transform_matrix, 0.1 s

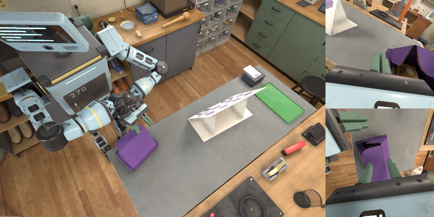R 447 64 187, 44 5 -90, 89 11 44, 42. L 446 173 113, 92 9 -39, 14 -98 11, 4. Base. Camera 878 -131 1114, -39 37 -84, 68 74 1
right matrix: -0.120 0.889 0.442 0.447 0.993 0.110 0.047 0.064 -0.007 0.445 -0.896 0.187; gripper: 0.042
left matrix: 0.370 0.141 0.918 0.446 0.155 -0.984 0.089 0.173 0.916 0.110 -0.386 0.113; gripper: 0.004
base: 0.000 0.000 0.000

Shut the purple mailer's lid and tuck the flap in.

right matrix: -0.120 0.889 0.442 0.448 0.993 0.110 0.047 0.063 -0.007 0.444 -0.896 0.186
left matrix: 0.553 0.071 0.830 0.483 0.231 -0.970 -0.071 0.197 0.801 0.231 -0.552 0.102; gripper: 0.000
